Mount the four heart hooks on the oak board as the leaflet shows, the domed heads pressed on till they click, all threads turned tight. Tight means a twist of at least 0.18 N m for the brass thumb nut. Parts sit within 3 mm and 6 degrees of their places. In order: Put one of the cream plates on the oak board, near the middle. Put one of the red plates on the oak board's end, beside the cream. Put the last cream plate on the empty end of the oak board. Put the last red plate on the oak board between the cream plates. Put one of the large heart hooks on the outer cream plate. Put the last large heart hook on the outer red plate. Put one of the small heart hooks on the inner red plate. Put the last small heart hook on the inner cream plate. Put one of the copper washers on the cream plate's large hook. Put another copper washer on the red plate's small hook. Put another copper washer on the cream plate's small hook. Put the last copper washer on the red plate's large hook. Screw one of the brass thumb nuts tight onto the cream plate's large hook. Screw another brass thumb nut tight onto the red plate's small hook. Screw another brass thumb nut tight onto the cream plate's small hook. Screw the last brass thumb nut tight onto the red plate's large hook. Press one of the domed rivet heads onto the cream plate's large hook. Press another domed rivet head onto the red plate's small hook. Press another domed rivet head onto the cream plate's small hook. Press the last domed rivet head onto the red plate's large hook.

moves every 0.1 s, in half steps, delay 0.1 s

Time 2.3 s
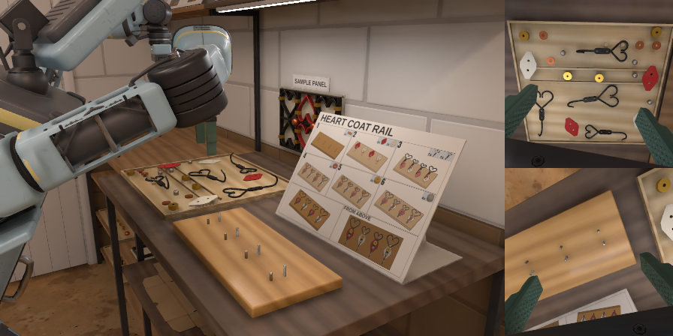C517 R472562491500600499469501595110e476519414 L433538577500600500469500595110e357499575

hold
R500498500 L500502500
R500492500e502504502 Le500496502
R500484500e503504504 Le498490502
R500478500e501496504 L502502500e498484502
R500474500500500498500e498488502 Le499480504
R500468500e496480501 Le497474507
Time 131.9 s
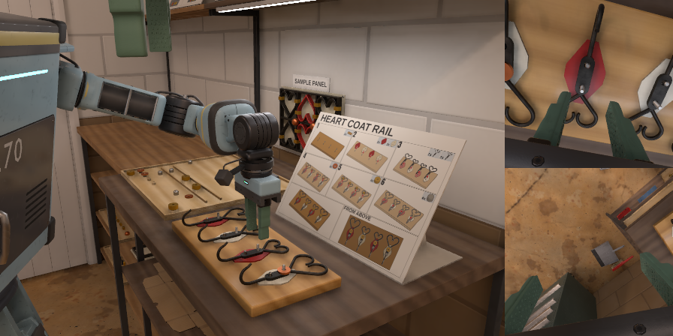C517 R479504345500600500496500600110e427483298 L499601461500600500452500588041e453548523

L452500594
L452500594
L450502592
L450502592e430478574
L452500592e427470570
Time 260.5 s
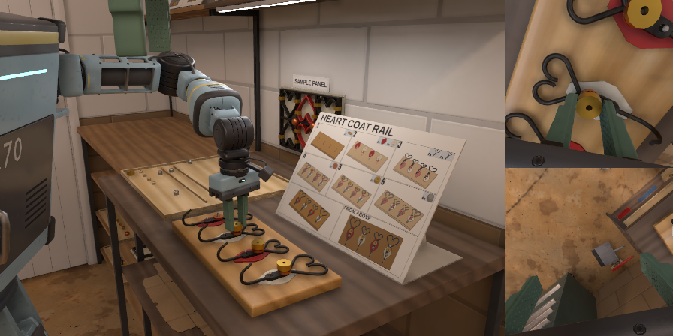C517 R479504345500600499496501600110e427483298 L488606478500600500426500432027e449523538

L502498500500462500509
L500500500500432500500e500498500
L498500500500406500500
L498500500500392500500
L498500500500390500500
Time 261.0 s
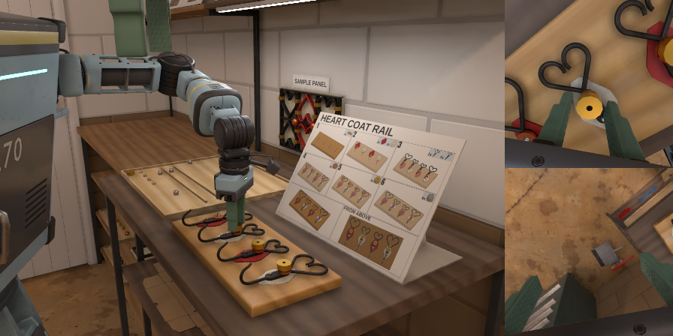C517 R479504345500600499496501600110e427483298 L489605478500600500476500403036e449523538

L500500500500390500500e500502500
L500500500502390500500
L500500500502390500500
L500500500500392500500e498506502
L500500500500390498500
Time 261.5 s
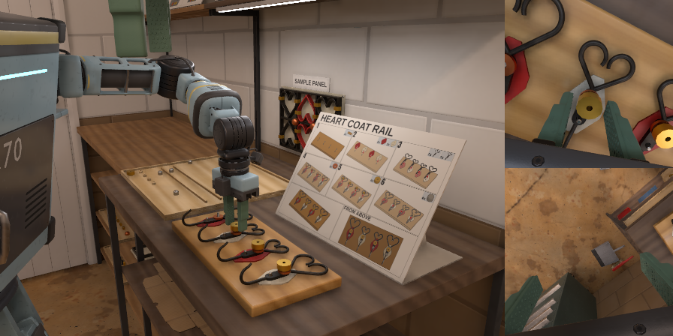C517 R479504345500600499496500600110e427483298 L488605478500600500572500431036e448525539

L500500500500390498500
L500500500500390500500e498504500
L500500500500390500500
L502500500500390500500
L500502500500390500500e500506502
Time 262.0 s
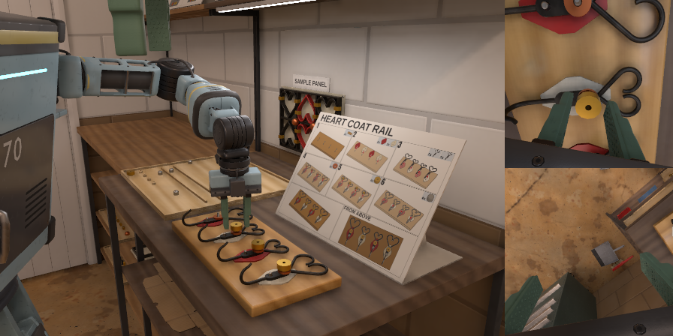C517 R479504345500600500496500600110e427483298 L488605478500600500596500528036e448527539

L500500500500390500500
L500498500500390500500
L500498500500390498500e496504503
L498500500500390498500
L500500500500390500500
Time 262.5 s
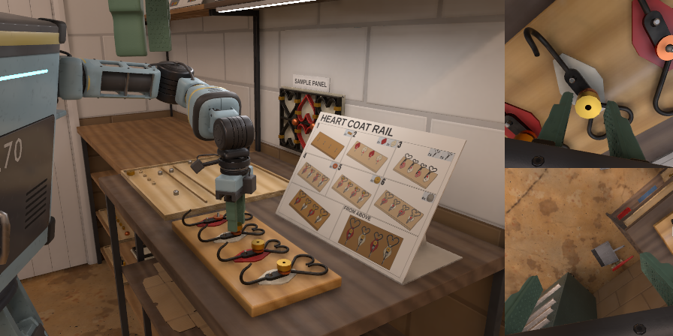C517 R479504345500600499496501600110e427483298 L489605478500600500524500597036e447529540

L500502500498390500500e498506500
L500502500500392500500
L500500500500390500500
L500500500500390500500e498508502
L500500500500390498500
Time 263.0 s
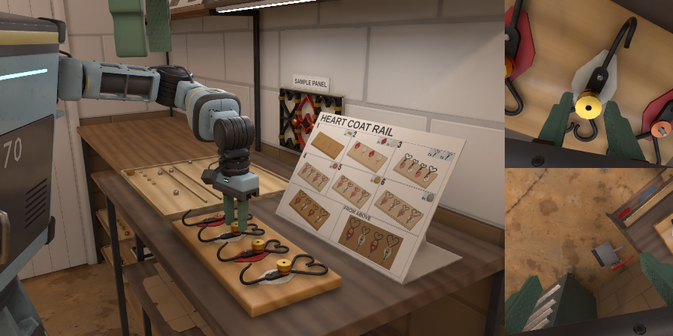C517 R479504345500600499496501600110e427483298 L488605478500600500428500569036e447531540

L500500500500390498500
L500500500500396500500e498506500
L500500500500422500500
L500500498500454500483
L498500500500492500500
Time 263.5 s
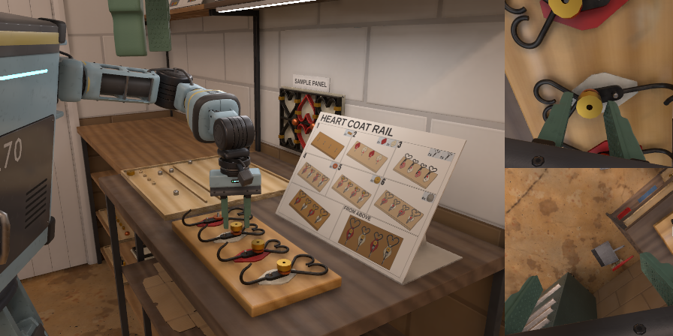C517 R479504345500600499496501600110e427483298 L489605478500600500401500488034e446533540

L500500500500528500500
L500500500500566500500
L500500500500596500500e504488499
L500500500500608500490
L500500500500610500500
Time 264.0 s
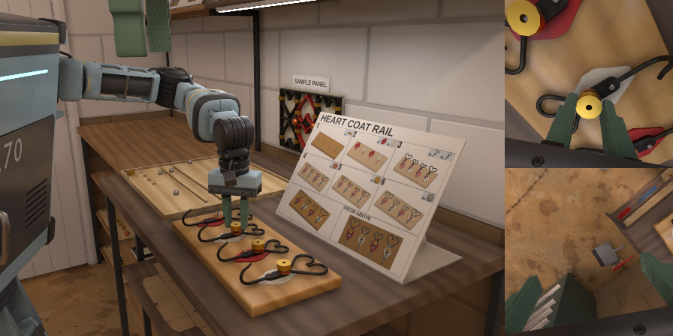C517 R479504345500600499496501600110e427483298 L489605478500600500408500539026e446532540

L500500500500610500500e502488498
L500500500500610500500
L498500500500610500500
L498498500500610500500e504490499
L498498500502610500500
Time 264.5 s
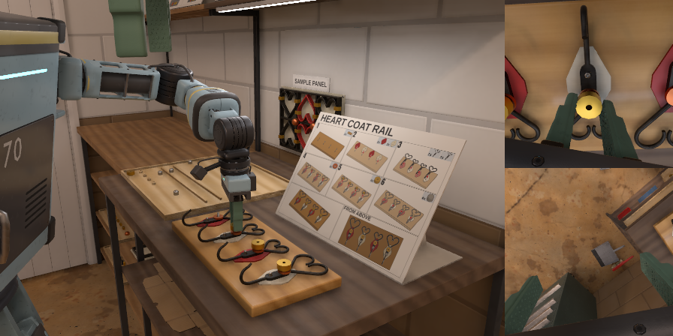C517 R479504345500600499496501600110e427483298 L489605478500600499488501599026e447530540

L498498500502610500500
L498498502502610502500
L498498502502610502500e504488497
L498498502502610502500
L500498502502608500500
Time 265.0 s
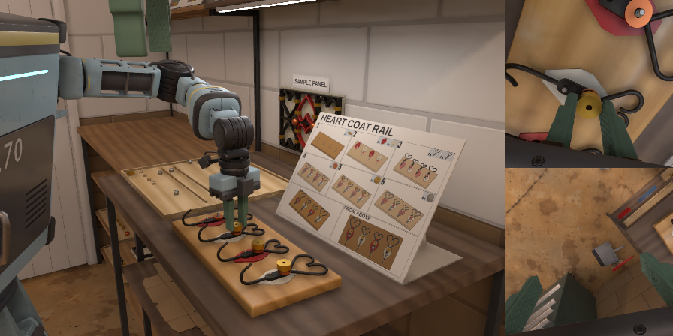C517 R479504345500600499496501600110e427483298 L489606478500600500580500560026e447528540

L500498502500610500500e502490498
L500498502500610500500
L500498502502610500500
L500498502502610500500e504490497
L500498502500610500500
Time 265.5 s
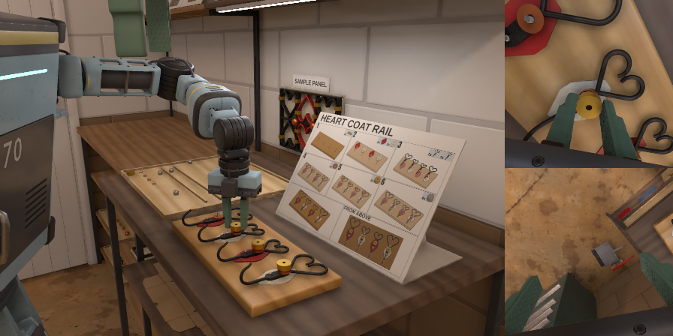C517 R479504345500600500496500600110e427483298 L488606478500600500592500461026e448526539

L500498502500610500500
L500498502500610500500e502490498
L500498502500608500500
L500498502502610500500
L502498502502610500500
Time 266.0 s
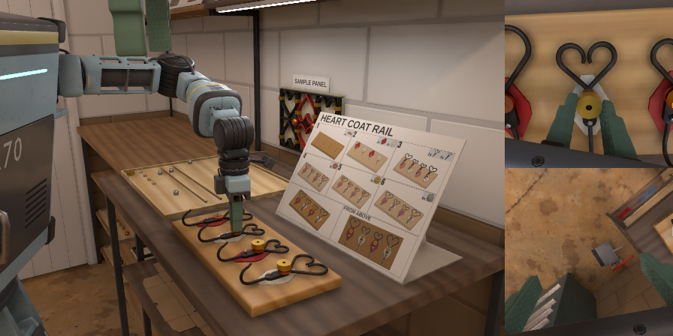C517 R479504345500600500496500600110e427483298 L488606478500600500513500401026e448524539

L502498502500610500500e504490497
L502498502500604500500
L500498502500580500500
L500498502500550500500
L500498500500524500500
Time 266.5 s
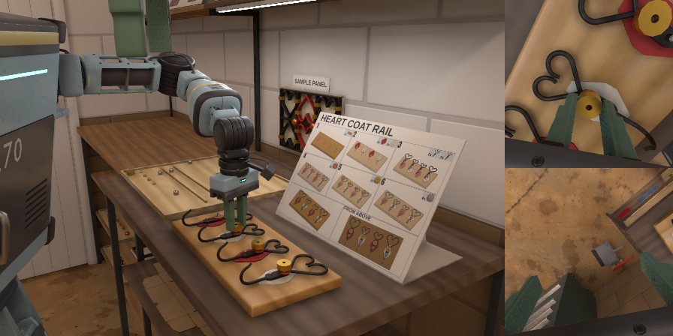C517 R479504345500600499496501600110e427483298 L488606478500600500431500428026e449523538

hold
hold
L502498502500484500510
L502496502500464500500
L498498500500432500500e500496500
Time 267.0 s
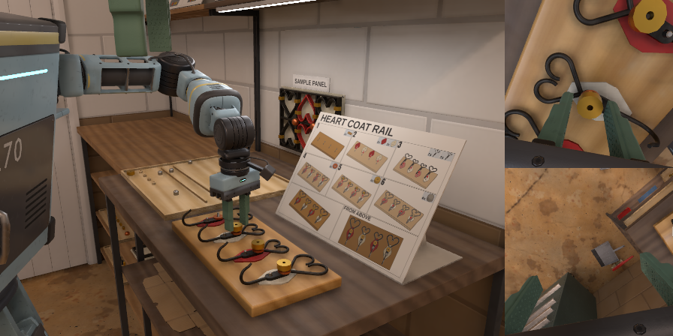C517 R479504345500600499496501600110e427483298 L489605478500600500433500426036e449523538

L498500498500404500500
L500500498500392498500
L500502500500390500500e500506502
L500500500500390500500
L500500500500390500500
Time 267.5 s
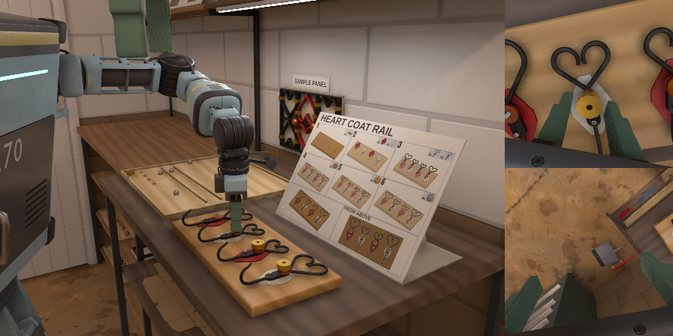C517 R479504345500600499496501600110e427483298 L488605478500600500519500402036e448524539

L500498500500390500500e498502500
L500502502500390500500
L502500500500390498500
L498502500500390500500e498506500
L500500500500390500500
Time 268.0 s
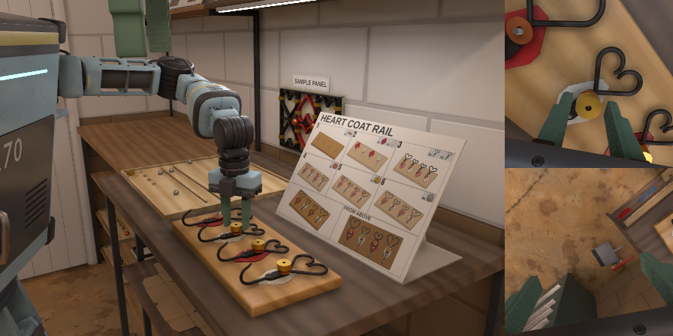C517 R479504345500600499496501600110e427483298 L489605478500600500594499467036e448526539

L500500500500392500500
L498502500500392500500e500506502
L500498500500390500500
L500498500500390500500
L502498500500390498500e498504500
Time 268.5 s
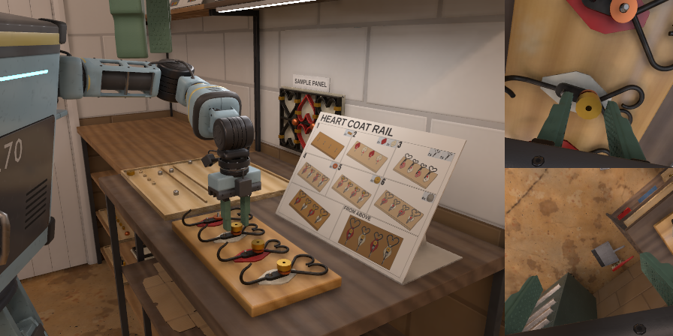C517 R479504345500600499496501600110e427484298 L488605478500600500576500565036e448527539

L500502500500390500500
L500500500500390500500
L500500500500390500500e498506502
L500500500500390498500
L500500500500390498500
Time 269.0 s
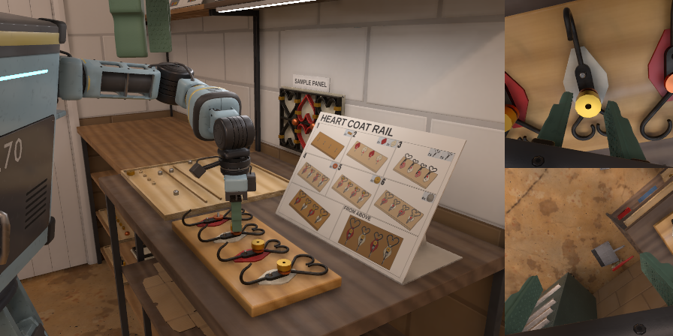C517 R479504345500600499496501600110e427483298 L489605478500600500482500598036e447529540

L500500500498390500500e496506503
L500500500498390500500
L500500500500390500500
L498502500500390500500e498508500
L500500500500396498500
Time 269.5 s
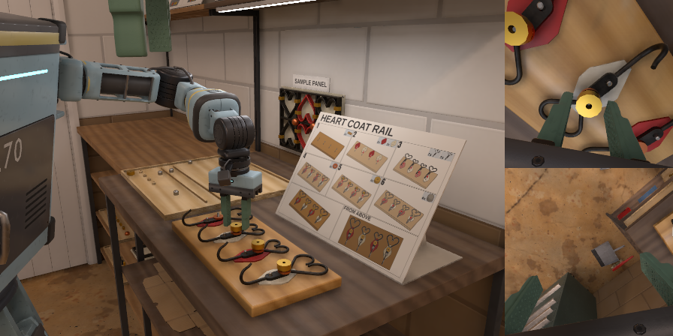C517 R479504345500600499496501600110e427483298 L489605478500600500410500543036e446532540

L500498500500422498500
L500500500500454500482
L500500500500492500500
L500500498500528500500
L500500498500566500500e504490497
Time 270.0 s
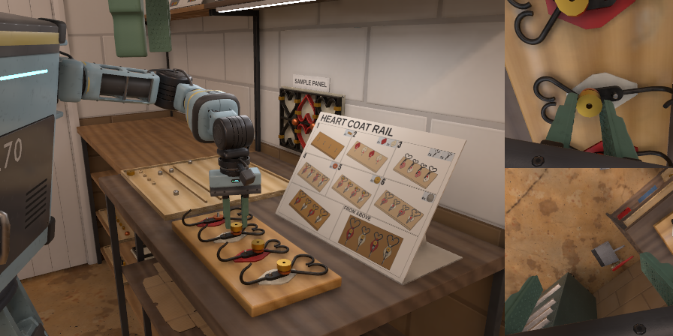C517 R479504345500600499496501600110e427483298 L488605478500600500401500490026e446533540

L500500498500596500500
L500500500500608500500
L500500500500610500500e504490497
L500500500500610500500
L498500500502610500500
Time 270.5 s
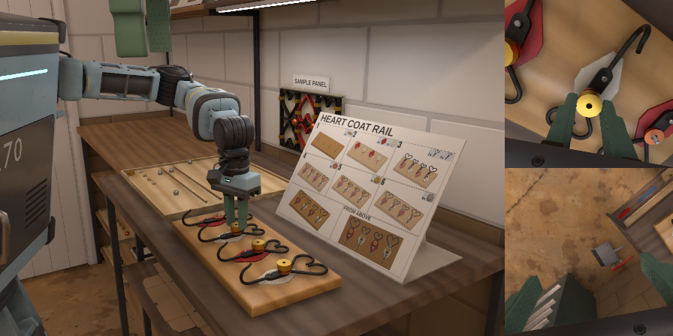C517 R479504345500600499496501600110e427483298 L489605478500600500432501573026e446531540

L498500500502610500500e504490497
L498500500502610502500
L498500500502610502500
L498500502502610502500e504490497
L498500502502610502500
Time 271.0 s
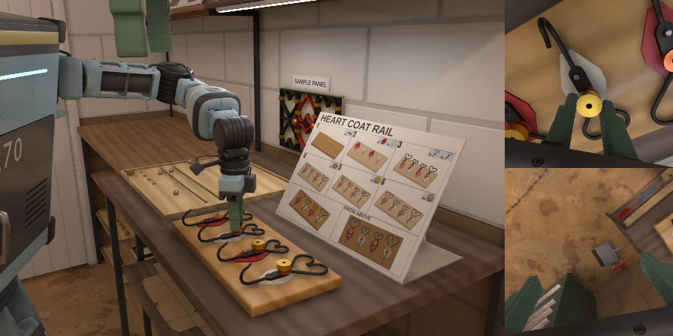C517 R479504345500600499496501600110e427483298 L489605478501600499529500596026e447529540

L498500502502610502500
L498500502502610500500e504490499
L499500504502610500500
L499500504502610500500
L499500504502610500500e502490498
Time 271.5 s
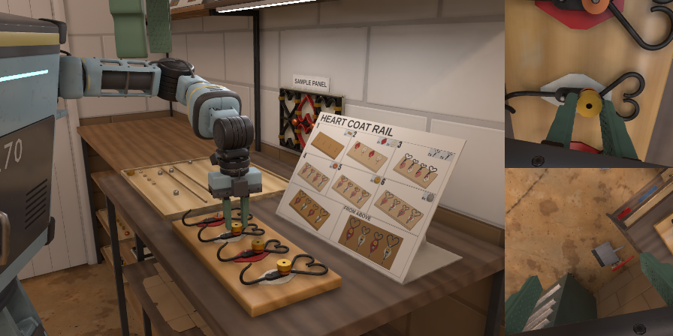C517 R479505345500600499496501600110e427484298 L489605478500600500595500533026e448527539

L501500504502610500500
L501500504502610500500
L501500504502610500500
L501500504502610500500e502488498
L503500504502610500500
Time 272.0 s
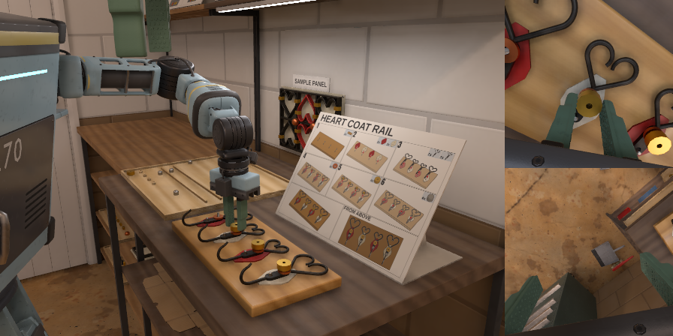C517 R479504345500600499496500600110e427483298 L488605478500600500568499427026e448526539

L503498504502610500500
L503498504502610500500
L502498502502608500500e504490497
L502498502502610500500
L502498502502606500500
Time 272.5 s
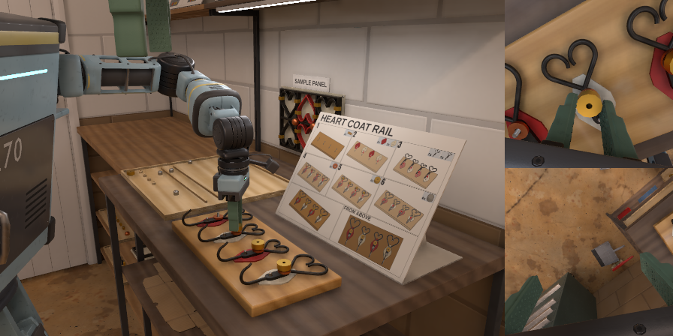C517 R479504345500600499496501600110e427483298 L488605478500600500471500404026e448524539

L502498502502578500500
L502498500500548500500e504492497
L502498500500524500500
hold
hold
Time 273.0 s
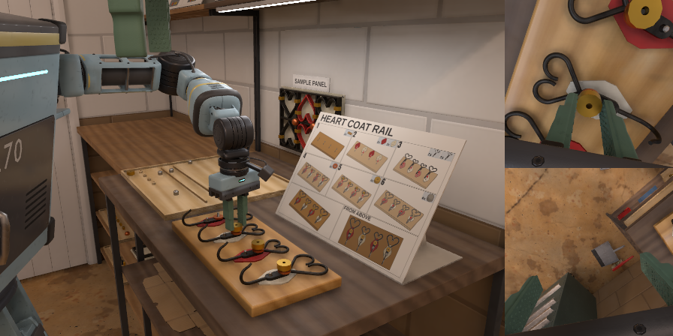C517 R479504345500600499496501600110e427484298 L488605478500600500427500432026e449522538

hold
L502498500500484498510
L502498500500464498500
L502498500500434500500
L500502500500408500500
L500502500500398500500e500502500
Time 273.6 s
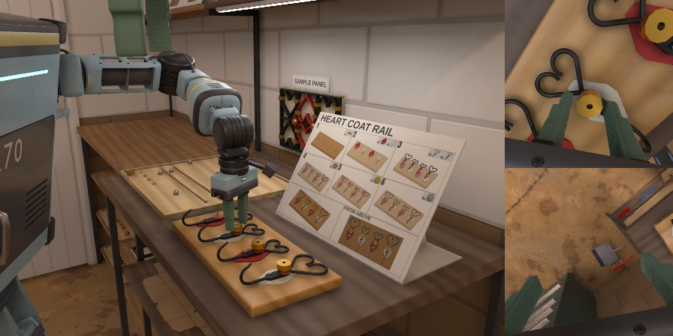C517 R479504345500600499496501600110e427484298 L489605478500600500441500419036e449523539

L500500500500396500500
L500500500500396500500
L498502500500396500500e498504500
L500500500500396498500
L500500500500396498500
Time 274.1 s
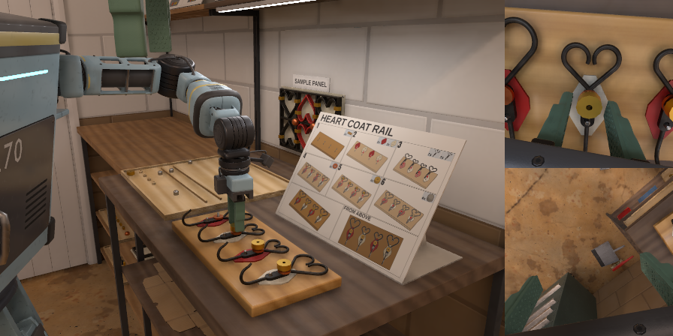C517 R479504345500600499496501600110e427483298 L488605478500600500542500409036e448524539

L498502500500396500500e500506500
L500498500500396500500
L500498500500396500500
L500500500500396500500e498504500
L500502500500396500500
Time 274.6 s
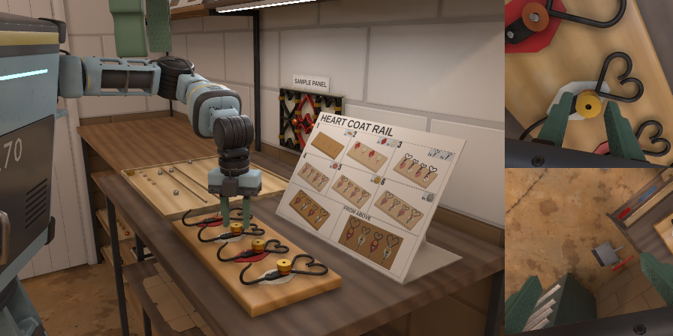C517 R479504345500600499496501600110e427483298 L489605478500600500597500476036e448526539

L500500500500396498500
L500502500500396500500e498506502
L500500500498396500500
L500500500500396498500
L500500500500400500500e498504502
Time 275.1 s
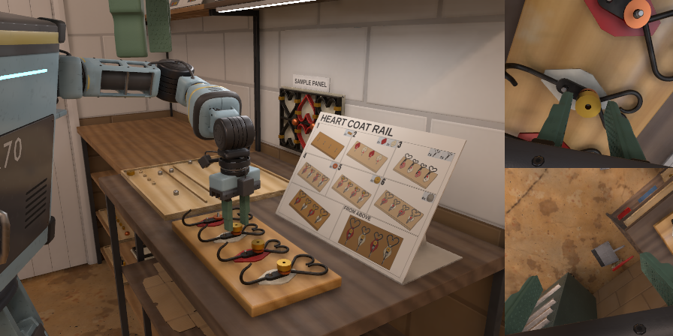C517 R479504345500600499496501600110e427483298 L489605478500600500566500575036e447528539

L500498500500424500500
L500500500500456500474
L500500500500494500500
L500500500500528500500
L500500502500566500500
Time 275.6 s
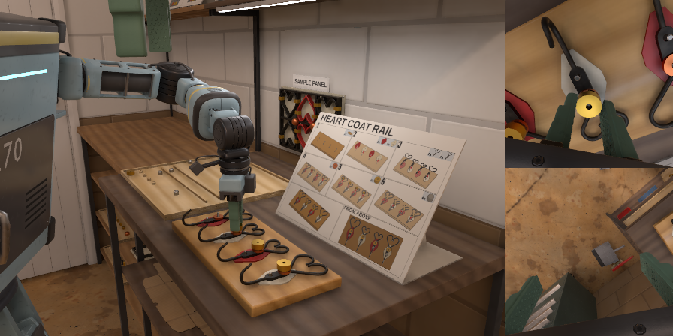C517 R479504345500600499496501600110e427483298 L489605478500600500517500599027e447529540

L500500502500594500500e502490500
L500500502500608500500
L500500502500610500500
L500500502502610500500e504490497
L500500502502610500500
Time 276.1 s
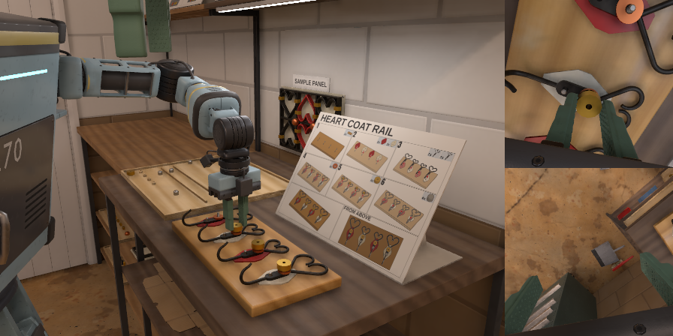C517 R479504345500600500496500600110e427483298 L488605478500600500585500553026e447528540

L500500502502610500500
L500500502500610500500e502490498
L500500502500608500500
L500500502502606500500
L500500502502586500500
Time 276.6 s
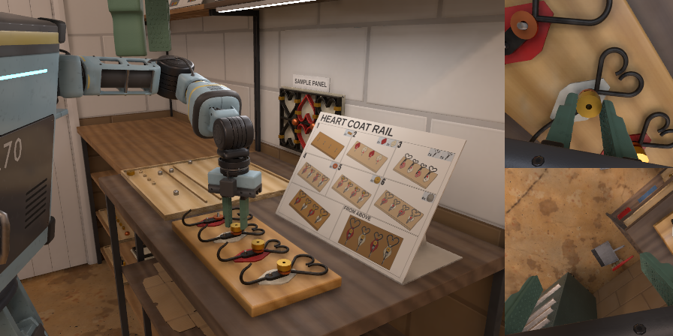C517 R479504345500600500496500600110e427483298 L488605478500600499588500453026e448525539

L500500502502564500500
L500500502500556500500e504492497
L500500502500554500500
L500498502500554500500
L500498502502552500500
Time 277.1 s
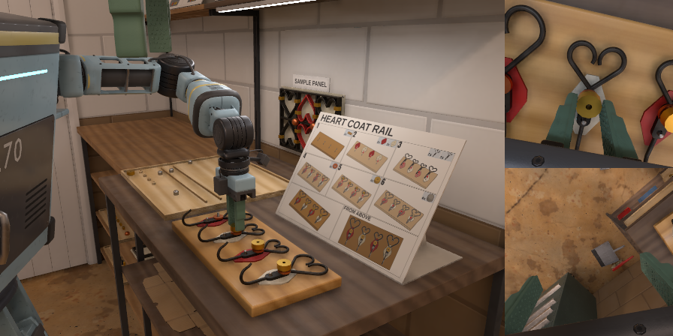C517 R479504345500600499496501600110e427483298 L488605478500600500542499409026e448524539

L500498502502538500500
L500498502500526500500
L500498502500520500500
L500500500500498500500
hold
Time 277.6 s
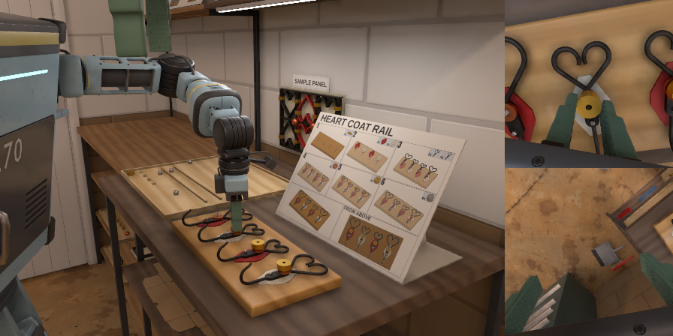C517 R479504345500600500496500600110e427483298 L489605478500600500510500401026e448524539

hold
hold
hold
L500500500500506500500
L500500500500514500500
L500500500500516500500
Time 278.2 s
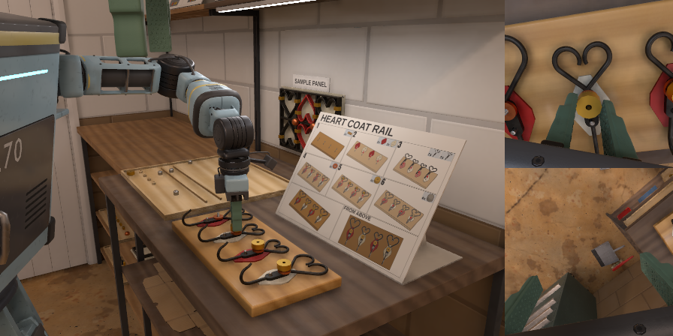C517 R479504345500600499496501600110e427483298 L489605478500600500512500401026e448524539

L500500500500512500500
L500500500500510500500
L500500500500508500500
hold
hold
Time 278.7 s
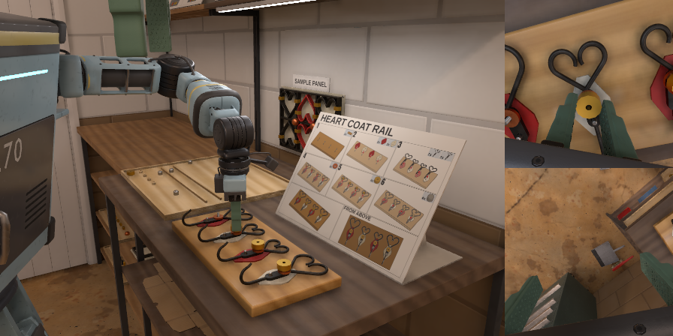C517 R479504345500600499496501600110e427483298 L489605478500600500503500400026e448524539

L498500500500502500511
hold
hold
hold
L499490504
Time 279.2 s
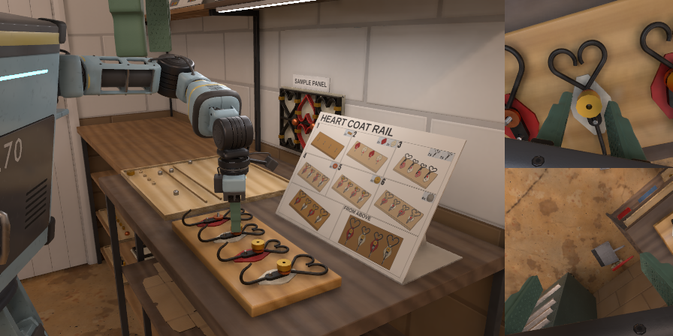C517 R479504345500600499496501600110e427483298 L488605478500600500502500400037e448524539

L494470511
L479462530500490500505
L456470559500472500500
L439484580500452500500e430486572
L437496589500436500500e417492572
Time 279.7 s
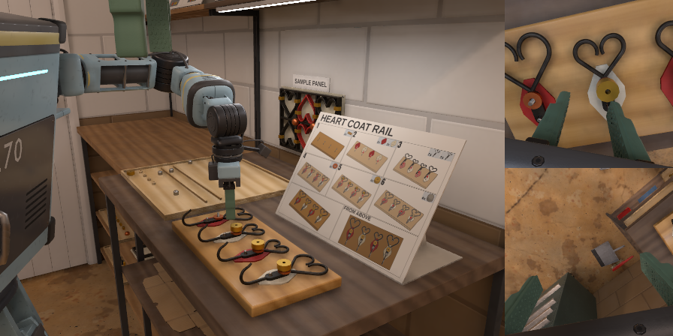C517 R479504345500600500496500600110e427483298 L485599483501600500508500400042e442521547

L436502587500426500500e412500565
L434504587500424502500
L434508587498424502500
L435506589500424500500
L434504587500424500500
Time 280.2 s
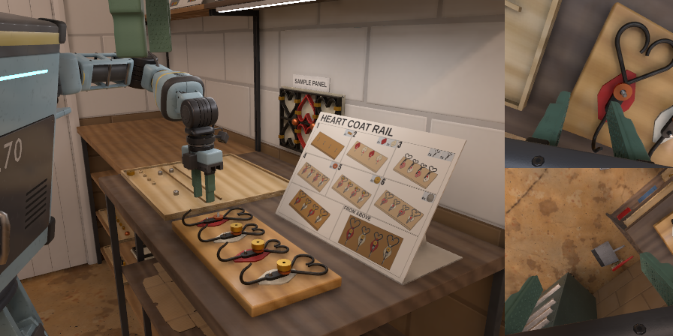C517 R479504345500600500496500600110e427483298 L466599509501600499571499430042e416521564

L436504587500424502500
L436504587500424502500
L434506587500426500500
L434506587500426500500
L436504587500424500500e393504495
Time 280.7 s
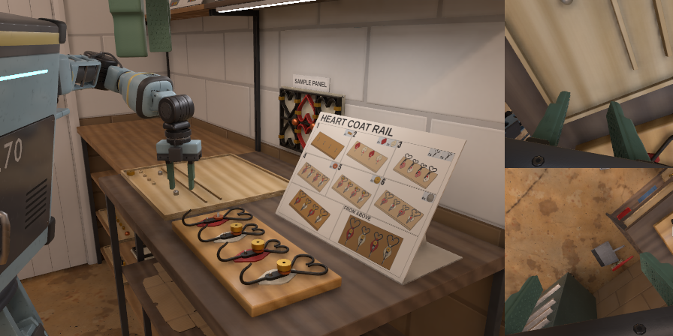C517 R479504345500600500496500600110e427483298 L448600533501600500600499495042e384522571

L437504589500424502500e400506488
L437506589500424502500e407504482
L434506587500426502500e413506477
L436504587500426500500
L436504587500424500500
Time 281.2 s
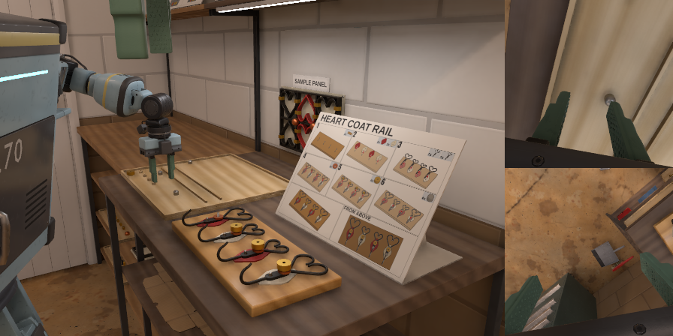C517 R479505345500600499496500600110e427484298 L430601558500600500578500563042e357523567

L434506587500424500500
L436504587500424500500e451506476
L436504587500426500500e460512479
L436504587500426502500e466508482
L437504589500424502500e477506486
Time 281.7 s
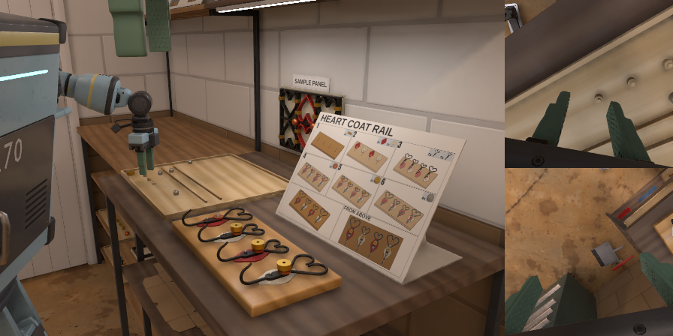C517 R479504345500600500496500600110e427483298 L412602582501600499516500599042e341524561

L436506587500428500500e486508490
L436504587502432500500e491508494
L446506575502450500500e498506498
L459514554500476502500e504506501
L475514533
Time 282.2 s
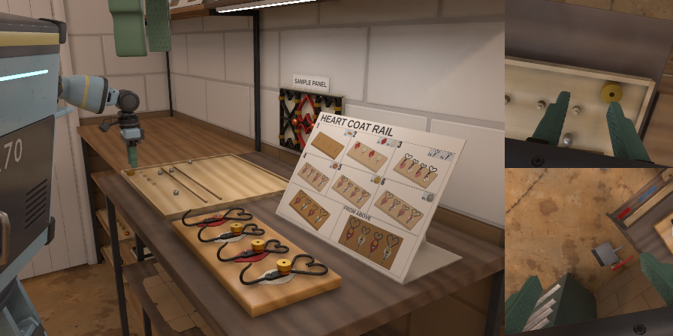C517 R479504345500600500496500600110e427483298 L395604605501600500454500589042e338526558

hold
L500500502
hold
hold
L502512502
